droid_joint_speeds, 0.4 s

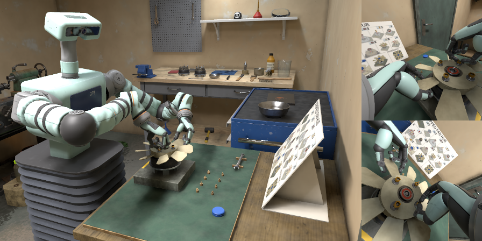R joints 88 44 -73 126 89 -114 135, 431 -37 139, 0 0 -100, 100 4 0, 1, tips 15 29 90, 16 48 92, 5 38 53. L joints 38 42 -23 115 92 -78 63, 463 75 120, -26 -59 -76, -92 40 0, 20, tips 13 -16 105, 13 -62 106, 5 -36 61. Torso joints 245. Base. Camera 885 -912 583, -37 87 -32, 93 37 -4

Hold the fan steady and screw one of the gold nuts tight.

[-0.59, 0.30, 0.59, -0.10, -0.18, 1.32, -2.87, 0.93, -0.001, -0.014, 0.004, -0.001, 0.018, 0.005, 0.000, 0.000, 0.000, 0.00, 0.00, 0.00, -0.01, 0.00, 0.00, -0.01, 0.77, 0.000, 0.000, 0.000, 0.000, 0.000, 0.000, 0.000, 0.000, 0.000, 0.001, 0.000, 0.000, 0.000]
